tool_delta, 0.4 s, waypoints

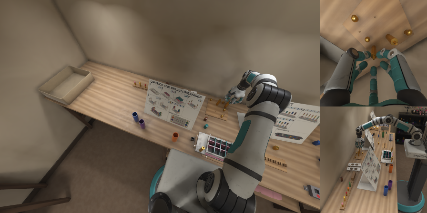R 577 766 569, 0 100 0, 43 0 91, 34, tips 0 -25 147, 24 -8 147, 15 20 146, -15 21 146, -24 -7 146. Base. Camera 1676, 0 83 55, 100 0 0

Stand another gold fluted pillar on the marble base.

R500500540500500499501t500500499i500499500m501499500r500500500l500500500 B500500500
